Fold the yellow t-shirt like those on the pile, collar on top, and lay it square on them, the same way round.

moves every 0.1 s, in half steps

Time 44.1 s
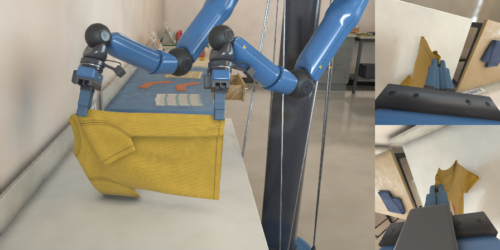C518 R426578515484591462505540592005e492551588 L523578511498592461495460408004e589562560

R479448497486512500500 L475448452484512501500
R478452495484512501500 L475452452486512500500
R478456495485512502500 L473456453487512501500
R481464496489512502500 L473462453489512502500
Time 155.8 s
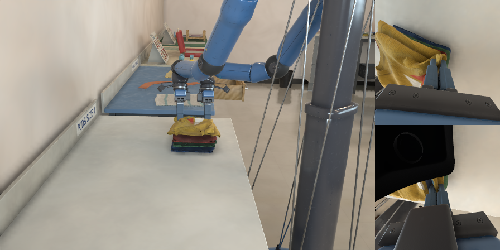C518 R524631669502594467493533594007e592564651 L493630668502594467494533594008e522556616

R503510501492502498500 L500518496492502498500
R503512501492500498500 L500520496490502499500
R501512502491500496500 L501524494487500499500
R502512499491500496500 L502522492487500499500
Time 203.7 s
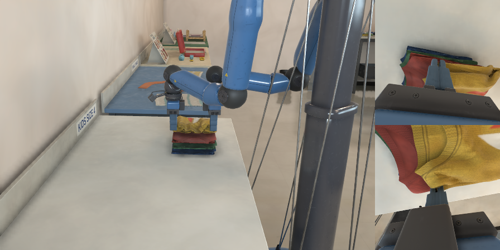C518 R528629635500600507499493600003e608573630 L487629635501600507500493600004e539575571

L500500493
hold
R499498498 L502500499
hold
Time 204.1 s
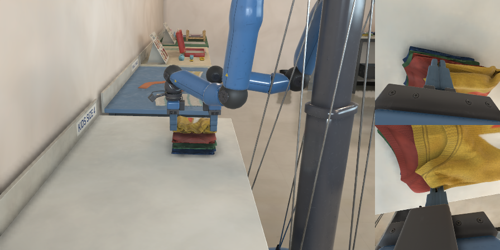C518 R528629634500600506499494600003e608573630 L487629634501600506500494600004e539575571

hold
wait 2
R501500497499500498500 L500500496498500501500
R501500494497500499500 L500500493
R500500493 L500500493497500499500
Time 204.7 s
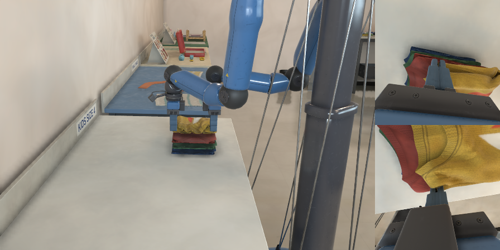C518 R528629634501600505499495600003e608573630 L487629633500600505500495600004e540575570

R500502493 L501498490
R501500490497500499500 L500498488497500499500
R500500488 L499500487
R500500488498500501500 L500500488498500501500
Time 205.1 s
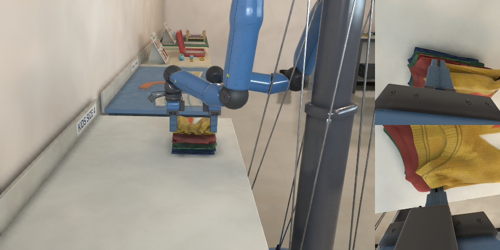C518 R528629631501600503499497600003e608573630 L487629631501600503500497600004e540575570

R501500490496500500500 L501500487497500502500
R501500490 L500500486496500500500
R501500490 L500500488
R501500490498500501500 L500500488497500499500
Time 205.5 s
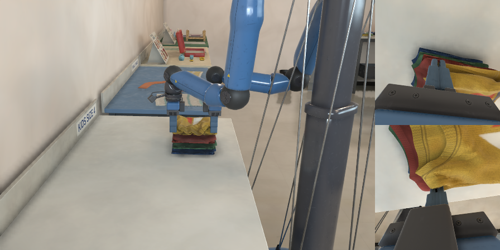C518 R528629629501600501499499600003e608573629 L487629628500600501500499600004e541575569

R499500491 L500500488
R500500493497500499500 L501500490498500501500
R500500493 L500500493498500501500
hold
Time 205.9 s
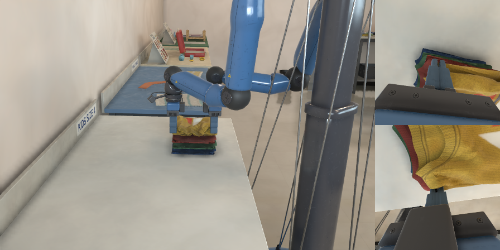C518 R528630628501600500499500600003e608573629 L487629626500600500500500600004e542575568

hold
hold
R501500497498500501500 L501500494
R500500493496500500500 L501500490497500499500
R502500492496502500500 L501500487496500500500
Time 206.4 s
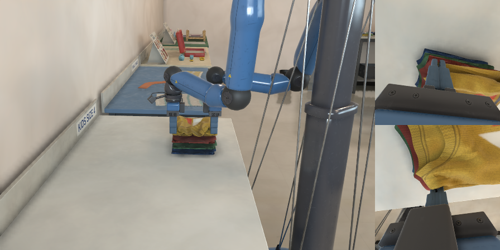C518 R528630627500600498500502600003e608573629 L487630625500600499500501600004e542575568

R500500493496502500500 L500500488496500500500
R499500491496500500500 L501500490
R499500491496500500500 L501500490497500499500
R500502493494500502500 L501502490496500500500
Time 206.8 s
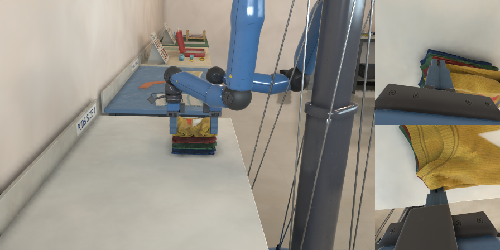C518 R528630625500600495500505600003e608573629 L487630623500600496500504600004e542575567

R501502494494500502500 L501502490496500500500
R501502494496500500500 L502502492496500500500
R501504497 L501504494
R501504497497500499500 L500504496497500499500
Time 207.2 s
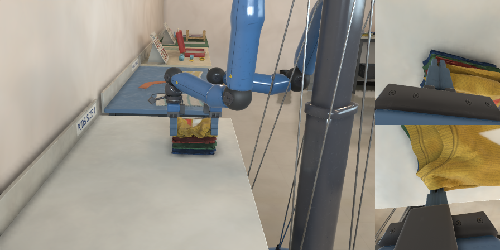C518 R529630624500600492500508600003e609573629 L487631621500600494500506600004e542575567

R501504497 L498504497
L499502498
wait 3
R502502499500500500510 L500500500500500500510
hold
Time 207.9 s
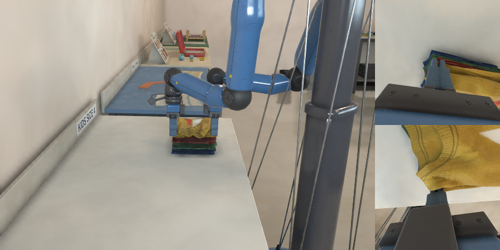C518 R529631624500600491500509600003e609573630 L487631621500600493500507600004e542575567

R501502497 L501502497497500499500
R501502497499498498514 L501500497497500499513
R501502497 L501500497
R500500496498500501503 L500500496500500500503
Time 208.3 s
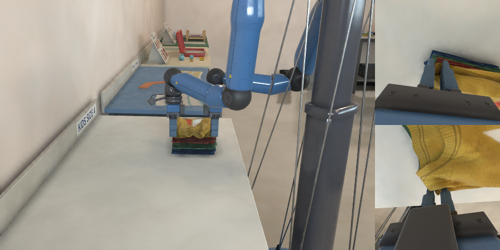C518 R529631624500600491499509600017e608573629 L487631620500600492500508600017e542575567

R500498493 L500500493498500501500
R500498493497500499500 L500498493
R500500493497500499500 L500498493497500499500
R499500491496500500500 L499500491
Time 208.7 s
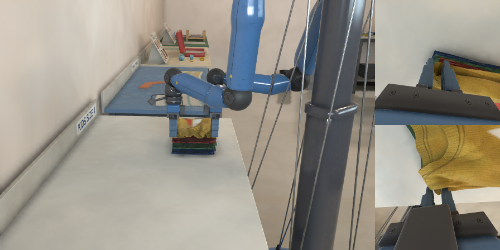C518 R529631622500599489500511599020e609573629 L487631619500600491500509600020e543575567

R500500488496500500500 L500500488497500499500
R501498487496500500503 L501498487496500500503
R500498486496500500500 L501498487
R500500486496500500500 L500498486497500499500
